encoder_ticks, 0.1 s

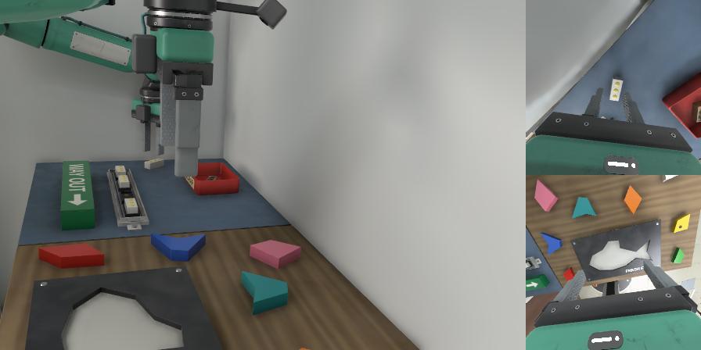R joints 54 35 -67 109 -117 99 -114, 520 -136 242, 0 0 -100, 0 -100 0, 110. L joints 31 49 -33 54 59 -74 29, 572 619 49, 0 0 -100, 62 -79 0, 38. Torso joints 832. Base. Camera 444 -649 374, 31 91 -29, 95 -30 7
2665,2445,1286,3287,714,3179,747,110,2398,2609,1671,2667,2720,1202,2381,38,832,0,0,2048

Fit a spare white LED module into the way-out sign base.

2665,2445,1286,3286,714,3179,747,110,2400,2599,1669,2653,2715,1208,2381,34,832,0,0,2048
